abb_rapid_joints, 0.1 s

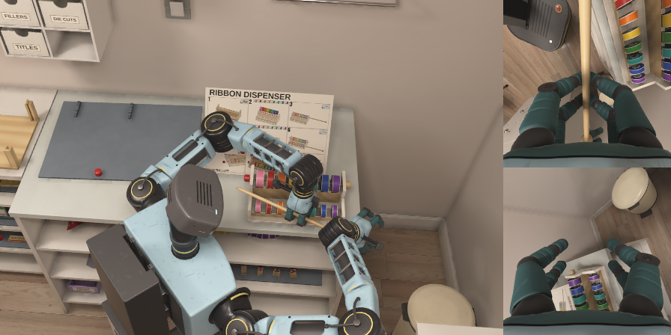R joints 132 49 -124 123 -118 58 66, 554 -163 186, 75 4 -67, -63 -29 -72, 52, tips 19 -34 131, 19 35 131, -19 41 131, -19 -41 131. L joints 104 13 -81 92 -77 102 106, 413 -15 194, 3 2 -100, 91 42 3, 0, tips 19 3 130, 19 -6 130, -19 -6 131, -19 4 131. Torso joints 570. Base. Camera -267 -666 1544, 39 50 -77, 81 -59 2
T_ROB_R: MoveAbsJ [131.5,48.8,-124.2,122.9,-117.7,58.4,66.0], vmax, fine, tool0;
T_ROB_R: g_MoveTo 52.4;
T_ROB_R: Set_thumb [18.8,-34.0,131.3];
T_ROB_R: Set_index [18.6,34.7,131.1];
T_ROB_R: Set_middle [-18.6,41.4,131.1];
T_ROB_R: Set_ring [-18.6,-41.4,131.0];
T_ROB_L: MoveAbsJ [104.4,13.0,-81.3,92.1,-77.1,101.9,106.3], vmax, fine, tool0;
T_ROB_L: g_MoveTo 0.0;
T_ROB_L: Set_thumb [18.7,3.0,130.1];
T_ROB_L: Set_index [18.6,-5.9,130.4];
T_ROB_L: Set_middle [-18.6,-5.5,130.5];
T_ROB_L: Set_ring [-18.6,3.5,130.5];
Set_torso [569.5];
Set_base [0.0,0.0,0.0];

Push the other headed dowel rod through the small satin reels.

T_ROB_R: MoveAbsJ [131.6,48.8,-124.2,122.9,-117.6,58.4,65.9], vmax, fine, tool0;
T_ROB_R: Set_thumb [18.5,-34.4,130.4];
T_ROB_R: Set_index [18.6,35.2,131.2];
T_ROB_R: Set_middle [-18.6,41.7,131.1];
T_ROB_R: Set_ring [-18.6,-41.2,130.6];
T_ROB_L: MoveAbsJ [104.4,12.9,-81.3,92.0,-77.1,101.9,106.3], vmax, fine, tool0;
T_ROB_L: Set_thumb [18.7,-10.5,122.4];
T_ROB_L: Set_index [18.6,15.0,118.2];
T_ROB_L: Set_middle [-18.6,15.4,118.4];
T_ROB_L: Set_ring [-18.6,-18.0,117.7];
Set_base [-0.1,-12.7,3.0];
